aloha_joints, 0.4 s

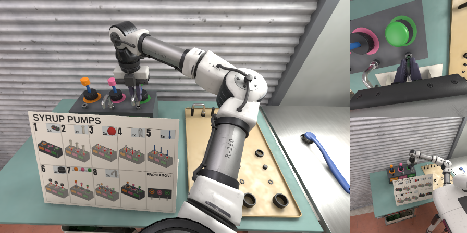R joints 29 105 -81 90 -75 99 63, 752 160 187, 0 0 -100, -1 -100 0, 11. Torso joints 670. Base. Camera 252 2 566, 72 2 -69, 2 -100 0
[0.512, 1.828, -1.418, 1.566, -1.310, 1.721, 1.107, 0.10, 0.670, 0.000, 0.000, 0.000]

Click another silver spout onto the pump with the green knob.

[0.515, 1.817, -1.430, 1.578, -1.320, 1.706, 1.119, 0.00, 0.670, 0.000, 0.000, 0.000]
